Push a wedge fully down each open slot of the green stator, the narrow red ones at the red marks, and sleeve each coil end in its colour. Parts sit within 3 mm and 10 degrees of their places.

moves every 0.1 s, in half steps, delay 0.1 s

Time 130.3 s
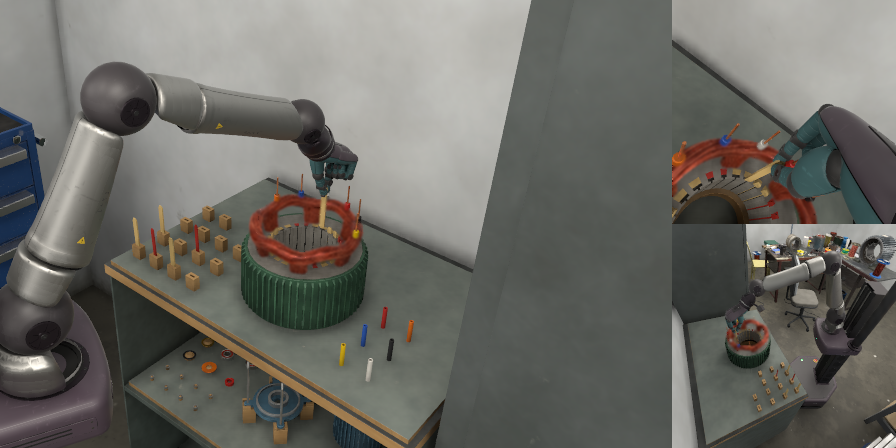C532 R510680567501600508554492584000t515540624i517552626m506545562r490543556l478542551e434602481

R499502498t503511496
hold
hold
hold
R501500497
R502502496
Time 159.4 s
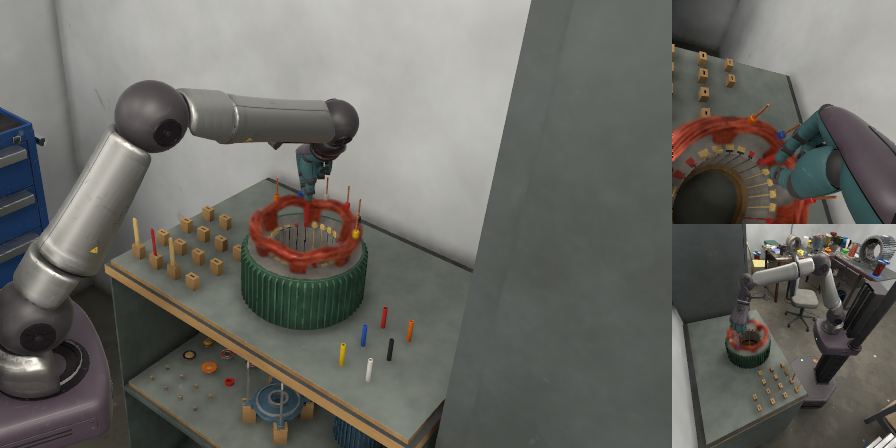C532 R500682562502600502469499595000t515537625i516557626m506543574r490540565l479539559e446608481

R498534497
R499530498
R499530498
R500540496
R500548496
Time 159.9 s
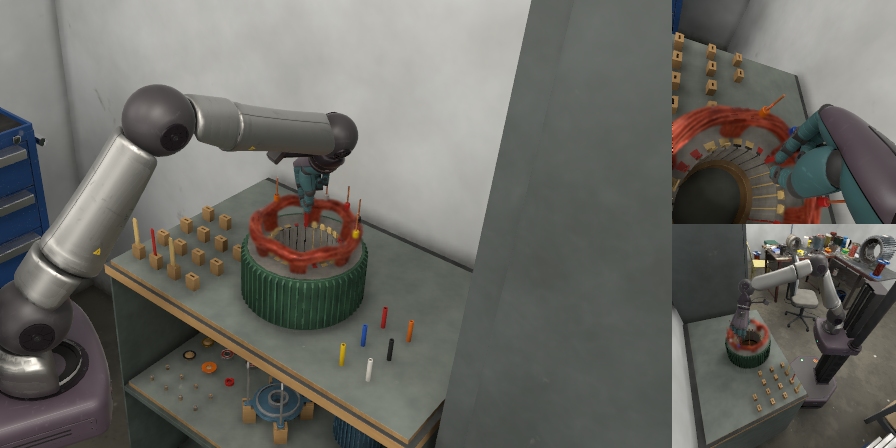C532 R500687563503600503467499594000t515537625i516556626m507543574r490540565l479539559e448609482

R500556496
R498560497m499500501
R498568497
R498574497e518520520
R498576497m500500502
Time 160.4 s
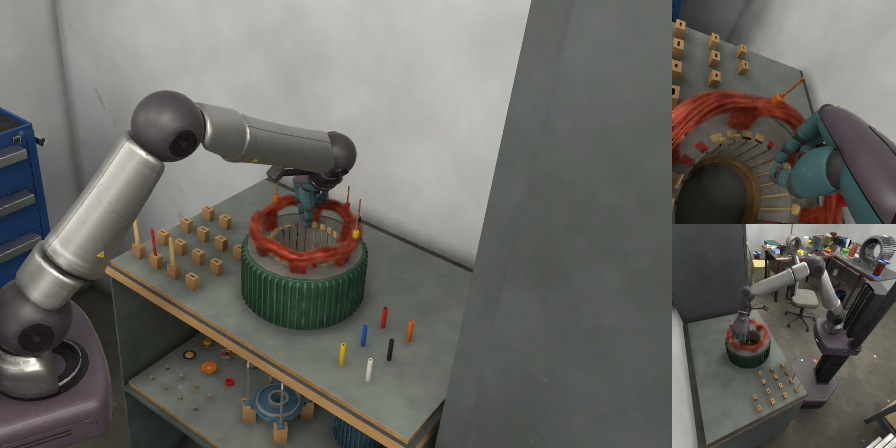C532 R500698563503600503467498594000t515537625i516556626m506543574r490540565l479539559e451612483

R498574497
R497562495
R499550494m500501502
R499536494
hold
